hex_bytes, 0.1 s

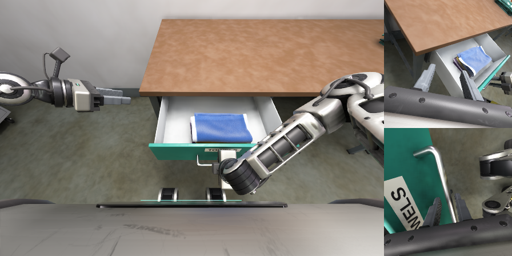R 109 491 143, 0 92 39, 0 39 -92, 29. L -223 294 301, 66 57 49, 69 -20 -69, 53. Base. Head 0 58. Camera 1178, 0 85 53, 100 0 0

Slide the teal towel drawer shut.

804801808800800800BC4800800800800800800838800800800800800
